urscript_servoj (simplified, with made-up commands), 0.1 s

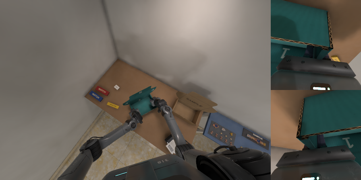R joints -12 0 6 81 -13 -43 -9, 418 -244 23, 44 11 -89, -24 97 -1, 14. L joints 18 6 -83 67 17 -64 82, 357 -24 21, 43 9 -90, -24 97 -2, 20. Torso joints 661. Base. Camera 214 -14 968, 35 -9 -93, -24 -97 0
right: servoj([-0.2082, -0.0016, 0.0983, 1.4146, -0.2253, -0.7432, -0.1494])
right: rq_move(217)
left: servoj([0.3157, 0.1038, -1.4527, 1.1671, 0.2888, -1.1235, 1.4285])
left: rq_move(201)
set_torso([0.661])
set_base([0.000, 0.000, 0.0000])

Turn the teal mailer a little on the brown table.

right: servoj([-0.2034, -0.0130, 0.0984, 1.4084, -0.1982, -0.7288, -0.1425])
right: rq_move(221)
left: servoj([0.3454, 0.1009, -1.4911, 1.1473, 0.3128, -1.1211, 1.4119])
left: rq_move(222)
set_torso([0.660])
set_base([0.000, 0.000, 0.0004])
